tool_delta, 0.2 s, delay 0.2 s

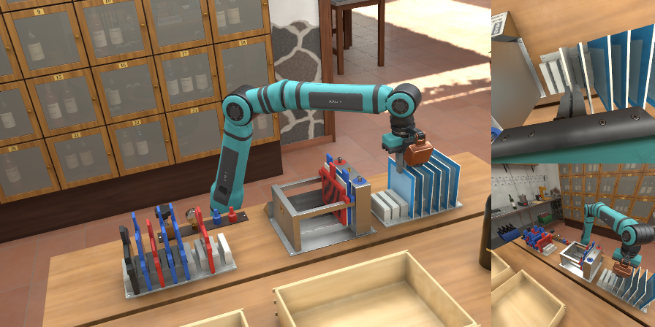R 392 777 1345, 0 100 0, 96 0 27, 2. Base. Camera 1829, -5 46 88, 99 12 0

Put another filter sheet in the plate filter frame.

R501499428500500500498 B500500500
